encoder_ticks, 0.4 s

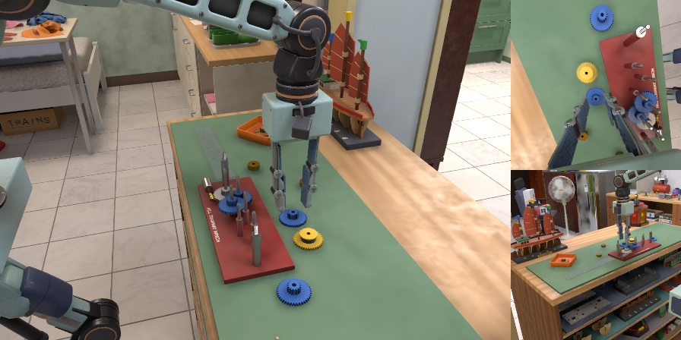R joints 42 47 49 81 -36 69 -79, 586 -125 59, -1 0 -100, -100 0 1, 34. Torso joints 287. Base. Camera 378 -682 465, 21 83 -51, 97 -26 -2
2526,2581,2602,2967,1635,2832,1144,34,287,0,0,2048

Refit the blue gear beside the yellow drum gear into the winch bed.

2523,2594,2590,2980,1626,2805,1151,34,287,0,0,2048
